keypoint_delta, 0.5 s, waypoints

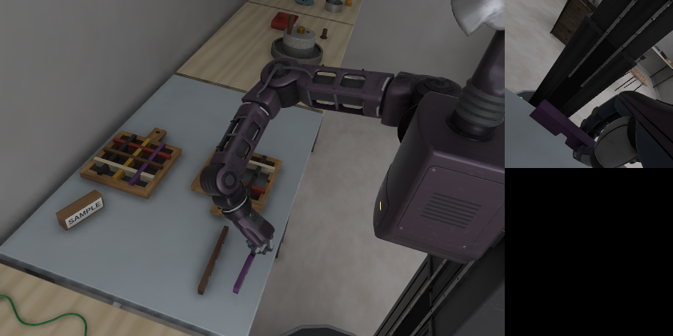R 86 737 550, 0 100 0, 91 0 -41, 7, tips 13 28 104, 20 47 105, 7 48 105, -8 33 50, -17 31 48. Base. Camera 1653, 7 67 74, 99 -10 0

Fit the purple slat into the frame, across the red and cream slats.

R480497562514501501484500488t502518493i498490496m499491496r500500500l501500500 B500500500
